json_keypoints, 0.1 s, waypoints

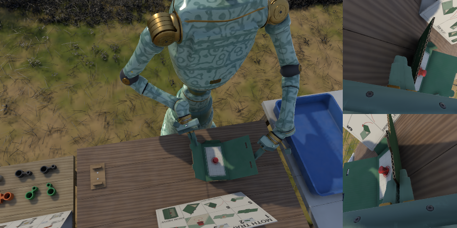R 358 -153 857, 88 14 -46, -18 -80 -58, 3. L 511 107 864, 32 -65 -69, -7 -74 67, 0. Base. Camera 723 -454 1972, -44 19 -88, 30 95 5
{"right": {"points": [253.1, -170.1, 912.2, 360.3, -144.4, 863.2, 356.2, -162.3, 850.2]}, "left": {"points": [473.3, 185.1, 946.6, 510.7, 99.6, 870.5, 512.0, 114.4, 857.1]}, "base": [0.0, 0.0, 0.000]}

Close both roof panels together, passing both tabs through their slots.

{"right": {"points": [264.5, -119.8, 932.5, 366.2, -116.7, 867.9, 361.2, -139.3, 863.2]}, "left": {"points": [468.2, 147.3, 979.7, 505.6, 61.9, 903.6, 507.1, 76.7, 890.3]}, "base": [-0.2, 0.6, 0.001]}
